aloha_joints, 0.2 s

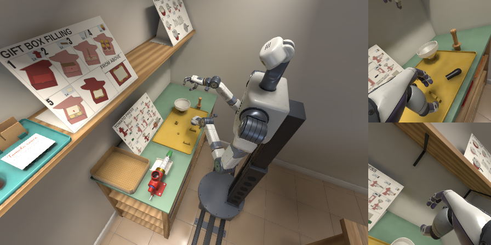R joints -3 15 9 132 13 -55 8, 535 -292 1137, 61 0 -79, 79 -5 61, 51, tips 15 14 124, 23 80 125, 6 80 125, -10 40 66, -21 39 60. L joints 5 1 -55 97 -7 -55 29, 380 -158 892, 3 -22 -97, -85 51 -14, 46, tips 15 -16 124, 24 -78 125, 7 -78 125, -10 -40 65, -21 -39 59. Torso joints 868. Base. Camera 199 789 1891, 21 -67 -72, -93 -36 6
[0.090, 0.010, -0.954, 1.695, -0.116, -0.959, 0.515, 0.48, 0.015, -0.016, 0.124, 0.024, -0.078, 0.125, 0.007, -0.078, 0.125, -0.010, -0.040, 0.065, -0.021, -0.039, 0.059, -0.052, 0.259, 0.155, 2.296, 0.219, -0.957, 0.133, 0.53, 0.015, 0.014, 0.124, 0.023, 0.080, 0.125, 0.006, 0.080, 0.125, -0.010, 0.040, 0.066, -0.021, 0.039, 0.060, 0.868, 0.000, 0.000, 0.000]

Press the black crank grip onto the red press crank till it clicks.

[0.088, 0.015, -0.953, 1.702, -0.114, -0.958, 0.514, 0.48, 0.015, -0.016, 0.125, 0.024, -0.078, 0.125, 0.006, -0.078, 0.125, -0.010, -0.040, 0.065, -0.021, -0.039, 0.059, -0.051, 0.255, 0.151, 2.301, 0.212, -0.961, 0.133, 0.53, 0.014, 0.014, 0.124, 0.023, 0.080, 0.126, 0.006, 0.080, 0.125, -0.010, 0.040, 0.066, -0.021, 0.039, 0.060, 0.868, -0.001, -0.053, 0.000]
